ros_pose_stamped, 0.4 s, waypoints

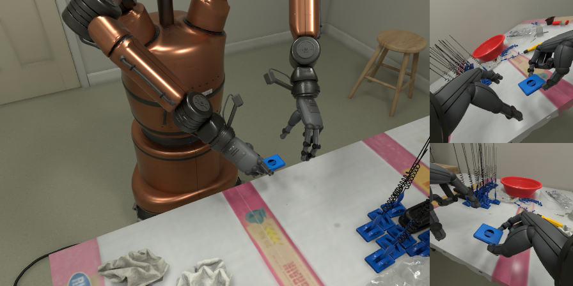R 647 0 97, -2 69 -73, 100 -1 -3, 21, tips 12 15 105, 12 60 105, 5 38 53, -8 36 47. L 642 80 128, 6 -36 -93, -100 0 -6, 79, tips 13 6 105, 19 -86 105, 6 -85 105, -8 -34 55. Camera 1110 -352 678, -67 32 -67, 43 90 0
right_pose: {position: {x: 0.6468, y: 0.0001, z: 0.0974}, orientation: {x: -0.663, y: -0.651, z: -0.252, w: 0.271}}
right_gripper: {position: 0.0212}
right_thumb: {thumb_x: 0.0117, thumb_y: 0.0149, thumb_z: 0.1045}
right_index: {index_x: 0.0124, index_y: 0.0596, index_z: 0.1052}
right_middle: {middle_x: 0.0052, middle_y: 0.0376, middle_z: 0.0527}
right_ring: {ring_x: -0.0082, ring_y: 0.0357, ring_z: 0.0474}
left_pose: {position: {x: 0.6416, y: 0.0798, z: 0.1277}, orientation: {x: 0.690, y: -0.700, z: 0.150, w: 0.106}}
left_gripper: {position: 0.0787}
left_thumb: {thumb_x: 0.0129, thumb_y: 0.0062, thumb_z: 0.1045}
left_index: {index_x: 0.0195, index_y: -0.0855, index_z: 0.1053}
left_middle: {middle_x: 0.0056, middle_y: -0.0846, middle_z: 0.1054}
left_ring: {ring_x: -0.0083, ring_y: -0.0343, ring_z: 0.0551}

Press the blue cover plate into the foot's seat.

right_pose: {position: {x: 0.6463, y: 0.0001, z: 0.1001}, orientation: {x: -0.665, y: -0.625, z: -0.237, w: 0.334}}
right_gripper: {position: 0.0068}
right_thumb: {thumb_x: 0.0136, thumb_y: 0.0361, thumb_z: 0.0996}
right_index: {index_x: 0.0152, index_y: 0.0393, index_z: 0.0993}
right_middle: {middle_x: 0.0052, middle_y: 0.0377, middle_z: 0.0527}
right_ring: {ring_x: -0.0082, ring_y: 0.0367, ring_z: 0.0468}
left_pose: {position: {x: 0.6327, y: 0.0762, z: 0.1290}, orientation: {x: 0.628, y: -0.744, z: 0.229, w: 0.000}}
left_gripper: {position: 0.0669}
left_thumb: {thumb_x: 0.0126, thumb_y: 0.0000, thumb_z: 0.1051}
left_index: {index_x: 0.0194, index_y: -0.0787, index_z: 0.1056}
left_middle: {middle_x: 0.0053, middle_y: -0.0782, middle_z: 0.1054}
left_ring: {ring_x: -0.0083, ring_y: -0.0342, ring_z: 0.0544}
